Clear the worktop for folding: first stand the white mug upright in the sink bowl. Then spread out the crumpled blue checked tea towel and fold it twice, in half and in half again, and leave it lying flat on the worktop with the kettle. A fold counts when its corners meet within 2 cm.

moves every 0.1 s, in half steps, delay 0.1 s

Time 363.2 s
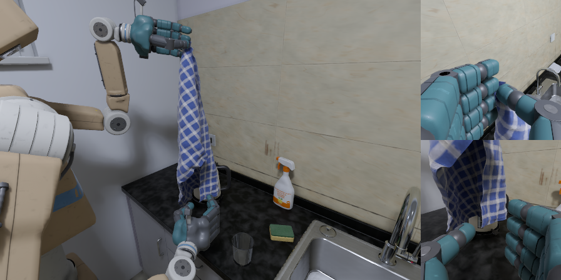C520 R488622407514500599599500486050t500461680i543537683m514537683r486537683l457537683e426600280 L477477451597517517512526404000t500522676i543502681m514502681r486502681l457502681e401545449

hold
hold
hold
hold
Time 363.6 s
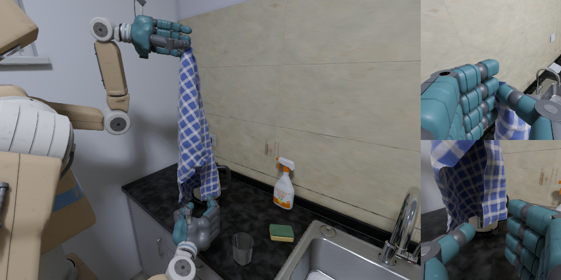C520 R488622407514500599599500486050t500461680i543537683m514537683r486537683l457537683e426600280 L477477451597517517512526404000t500522676i543502681m514502681r486502681l457502681e401545449

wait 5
R495500509500504500500
R492502520500508500500t500506499i500497500m500497500r500497500l500497500
R488506537500514500500t500502500i500498500m500498500r500498500l500498500
R486510549500520500500t500506499i500497500m500497500r500497500l500497500
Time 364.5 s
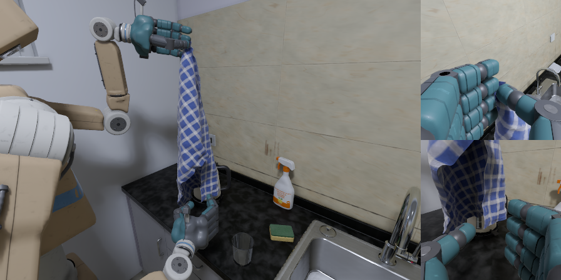C520 R487623411521500598598500479046t500463680i543535683m514535683r486535683l457535683e420602286 L477477451597518517512526404000t500522676i543502681m514502681r486502681l457502681e401545449

R488512554500522500500t500515497i500494499m500494499r500494499l500494499
R491512554498520499500t500503500i500499500m500499500r500499500l500499500 L494496499
R499508547498514499500t500497501
R505504539500510500500
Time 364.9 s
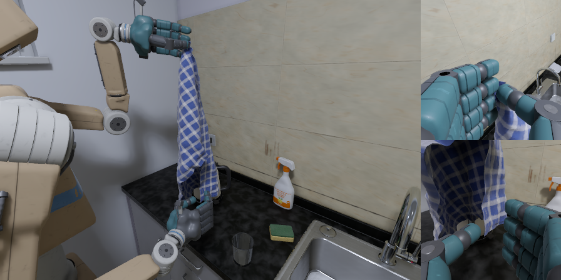C520 R486626423535500594594500465038t500469679i543532683m514532683r486532683l457532683e408606302 L477476452597517517512526404000t500522676i543502681m514502681r486502681l457502681e401545449

R507502535
R510502534500502500500
R512500533
R511498531
